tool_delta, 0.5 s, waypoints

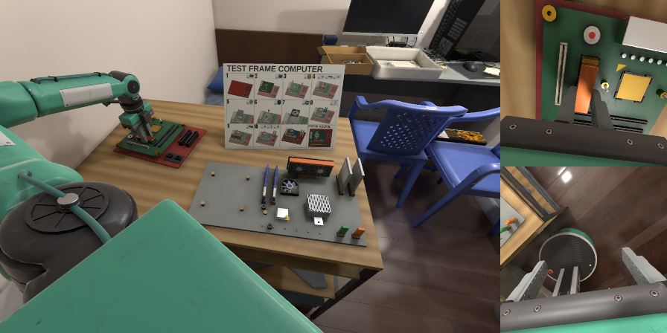R 431 291 66, 0 100 0, 77 0 -64, 110. L -394 529 644, 0 100 0, 32 0 95, 21. Base. Head 40 47. Camera 575, 0 73 68, 100 0 0

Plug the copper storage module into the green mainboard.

R500500500500500500500 L500499510500500500479 B500500500
